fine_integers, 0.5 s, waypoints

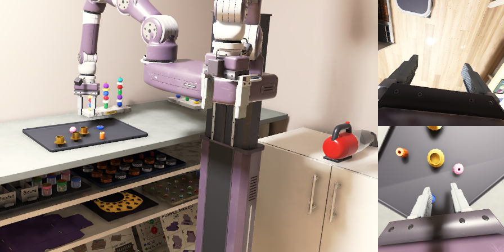R 151 -529 86, 7 8 -99, 73 -69 0, 42. L 324 364 309, 0 0 -100, 0 100 0, 94. Base. Camera 1077 1025 534, -67 -69 -26, -72 69 5
15067,-52932,8603,-28370,-12241,-1528,4196,32433,36401,30868,-1,-31403,-5,9400,0,0,0

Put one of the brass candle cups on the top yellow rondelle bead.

19589,-48076,6591,-24826,-19132,-10,4196,32477,36430,30845,-1,-31406,18,9400,-1,0,-1
